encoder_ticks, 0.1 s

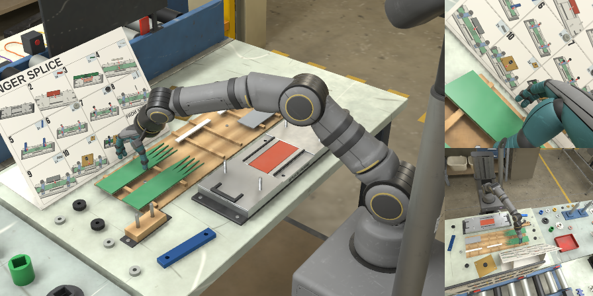R joints -12 43 13 66 -32 41 37, 642 183 45, 0 -1 -100, 100 0 0, 66, tips 13 0 105, 20 79 106, 5 79 105. Torso joints 427. Base. Camera -328 978 953, 53 -62 -58, -77 -64 -2
1911,2533,2193,2794,1688,2511,2472,66,13,0,105,20,79,106,5,79,105,427,0,0,2048

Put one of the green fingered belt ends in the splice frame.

1905,2548,2185,2802,1681,2485,2488,65,13,0,105,20,78,106,5,77,105,427,0,0,2048
